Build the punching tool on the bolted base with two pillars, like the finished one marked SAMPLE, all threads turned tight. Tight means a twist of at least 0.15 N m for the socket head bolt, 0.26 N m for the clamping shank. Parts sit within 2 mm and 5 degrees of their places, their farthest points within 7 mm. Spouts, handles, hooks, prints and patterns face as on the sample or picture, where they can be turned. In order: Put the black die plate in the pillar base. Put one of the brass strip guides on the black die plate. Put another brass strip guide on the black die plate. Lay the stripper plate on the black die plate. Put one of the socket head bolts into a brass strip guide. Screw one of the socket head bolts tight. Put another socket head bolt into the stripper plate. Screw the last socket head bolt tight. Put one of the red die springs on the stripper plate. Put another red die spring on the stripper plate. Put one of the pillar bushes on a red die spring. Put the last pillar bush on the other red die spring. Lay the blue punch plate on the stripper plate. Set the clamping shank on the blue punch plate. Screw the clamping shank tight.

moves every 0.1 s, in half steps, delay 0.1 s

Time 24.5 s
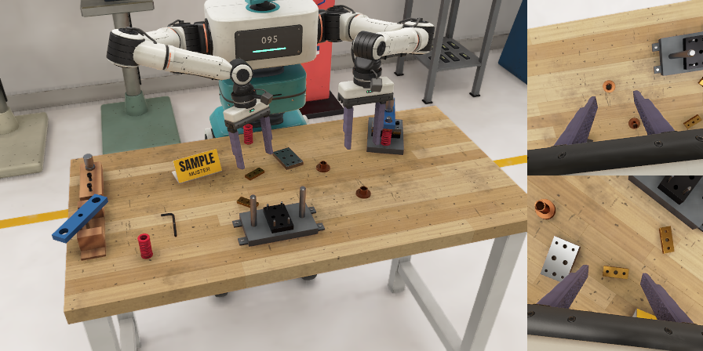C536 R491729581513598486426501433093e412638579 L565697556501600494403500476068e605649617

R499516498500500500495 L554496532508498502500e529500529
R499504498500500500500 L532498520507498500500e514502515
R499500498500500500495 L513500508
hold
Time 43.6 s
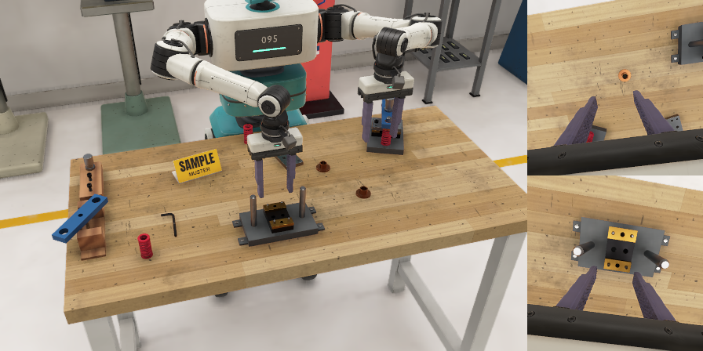C536 R505719536500600499403500474071e440643572 L575696562500600500403500475068e612648624

R515496593500490500500
R518510605500490500500
R518514608502490499500e497482507
R519516609502490499500
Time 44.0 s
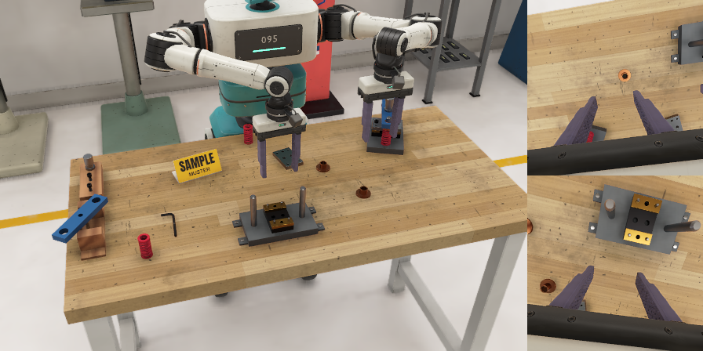C536 R509718556500600499406500467078e437638573 L575696562500600500403500475068e612648624

R517518611503490501500
R519520609503490501500
R518524608503490501500
R517528603500490500500e538494504
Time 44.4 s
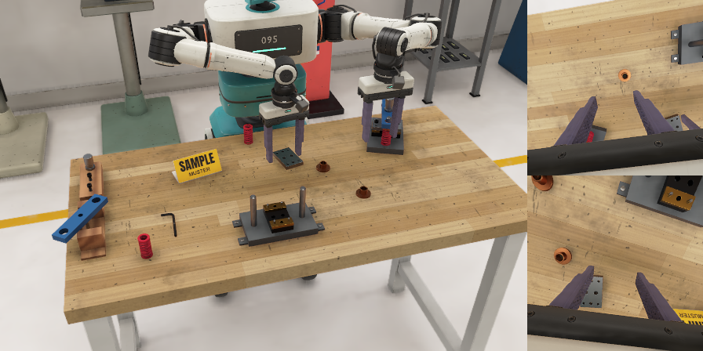C536 R512722580500600499408500460078e439636574 L575696562500600500403500475068e612649624

R516532597500490500500e545496504
R511536576502492499500e540504503
R509538551502494499500
R505528526
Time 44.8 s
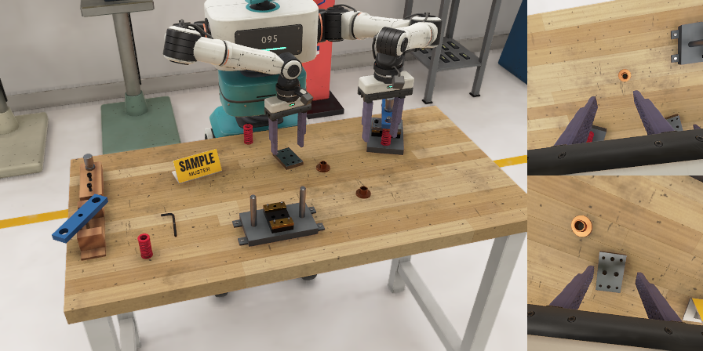C536 R515730598500600499411499454078e448635575 L575696562500600500403500475068e612648624

R501514509
R499506503
hold
hold
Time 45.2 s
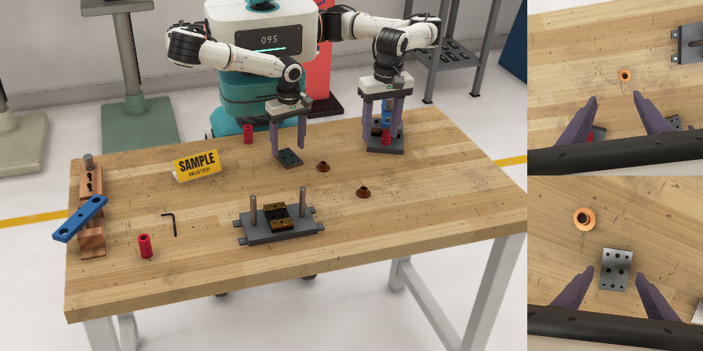C536 R516733601500600499411500454078e451637575 L575696562500600500403500475068e612649624

hold
R500508500
R500518500
R500528500503500501500
R500532500
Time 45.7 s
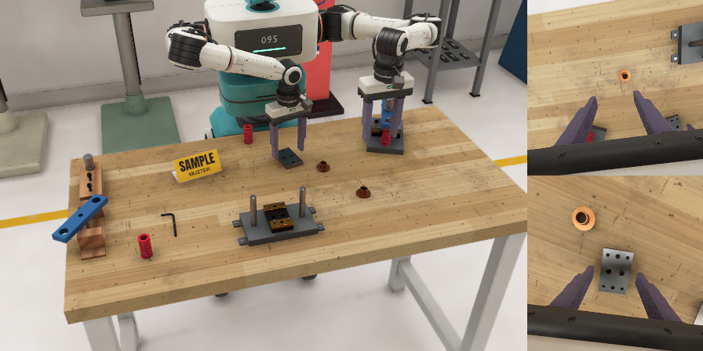C536 R516735601500600500411500454078e451638575 L575696562500600500403500475068e612649624

R500526500500500500500
R500516500
R500508500
hold
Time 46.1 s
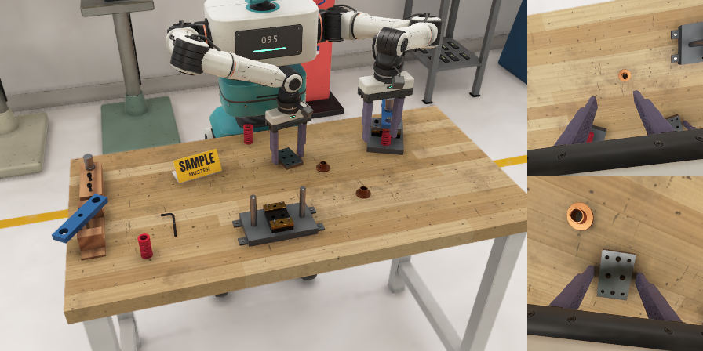C536 R516740601500600500411500454078e453641574 L575696562500600500403500475068e612649624

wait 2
R500500500500500500460
R500500500500500500460
R500500500500500500460
R500500500500500500460
